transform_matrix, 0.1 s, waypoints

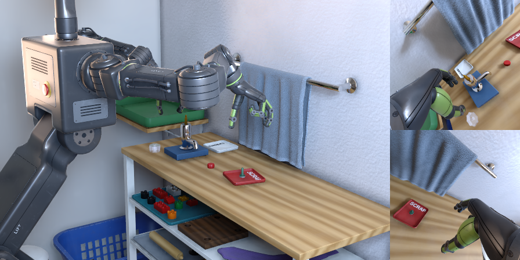R 420 -351 223, -1 1 -100, 94 -33 -1, 93, tips 15 -7 124, 24 101 125, 7 101 126, -10 40 66, -22 39 60. L 453 114 163, 1 1 -100, -98 21 0, 56, tips 15 -12 124, 24 -82 125, 6 -83 126, -10 -40 66, -21 -39 59. Base. Camera -692 -1605 681, 57 78 -28, 81 -59 0
right matrix: 0.331 0.944 -0.007 0.420 0.944 -0.331 0.012 -0.351 0.009 -0.010 -1.000 0.223; gripper: 0.093; thumb: 0.015 -0.007 0.124; index: 0.024 0.101 0.125; middle: 0.007 0.101 0.126; ring: -0.010 0.040 0.066; little: -0.022 0.039 0.060
left matrix: -0.207 -0.978 0.005 0.453 -0.978 0.207 0.012 0.114 -0.013 -0.002 -1.000 0.163; gripper: 0.056; thumb: 0.015 -0.012 0.124; index: 0.024 -0.082 0.125; middle: 0.006 -0.083 0.126; ring: -0.010 -0.040 0.066; little: -0.021 -0.039 0.059
base: 0.000 0.000 0.000

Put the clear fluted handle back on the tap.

right matrix: 0.331 0.943 -0.007 0.420 0.943 -0.331 0.011 -0.351 0.008 -0.010 -1.000 0.222; gripper: 0.092; ring: -0.010 0.040 0.065; little: -0.021 0.039 0.060
left matrix: -0.210 -0.978 0.001 0.435 -0.978 0.210 0.013 0.138 -0.013 0.002 -1.000 0.149; gripper: 0.057; index: 0.024 -0.081 0.125; middle: 0.007 -0.083 0.126; ring: -0.010 -0.040 0.065
